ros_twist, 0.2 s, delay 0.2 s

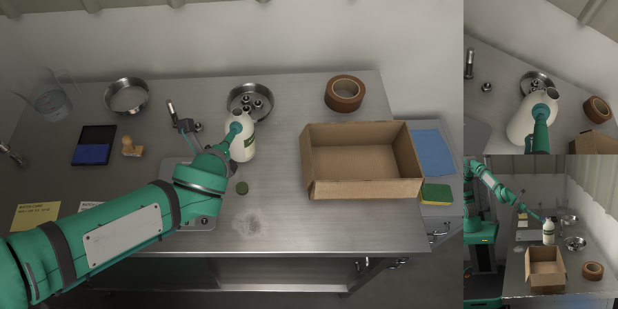R 445 572 176, 15 81 -56, 81 23 54, 0. Camera 499 89 829, -8 53 -85, 100 2 -8

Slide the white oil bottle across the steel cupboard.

twist: {linear: {x: 0.001, y: -0.001, z: -0.048}, angular: {x: 0.00, y: 0.00, z: 0.00}}
gripper: {position: 0.000}
